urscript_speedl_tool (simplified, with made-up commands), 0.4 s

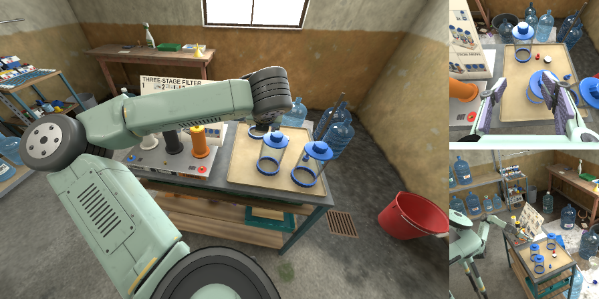R 120 309 433, 17 72 67, 97 -2 -23, 66. Camera 557, 0 70 71, 100 0 0

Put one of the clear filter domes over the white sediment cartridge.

speedl(in_tool([-0.016, 0.126, 0.020, -0.07, 0.19, 0.11]), a=5)
rq_move(114)
